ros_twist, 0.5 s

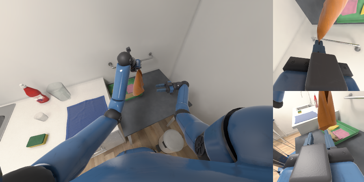R 570 -283 1019, 14 98 -13, 99 -14 1, 40. L 649 -121 1203, 57 -42 -71, 34 90 -26, 2. Base. Head -10 52. Camera 104 -13 1630, 60 -11 -79, -17 -98 0

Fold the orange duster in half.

right_twist: {linear: {x: 0.000, y: 0.000, z: 0.000}, angular: {x: 0.00, y: 0.00, z: 0.00}}
right_gripper: {position: 0.040}
left_twist: {linear: {x: -0.011, y: -0.003, z: -0.005}, angular: {x: -0.23, y: 0.12, z: -0.16}}
left_gripper: {position: 0.003}
cmd_vel: {linear: {x: 0.000, y: 0.000}, angular: {z: 0.000}}
head: {pan: 0.00, tilt: 0.00}
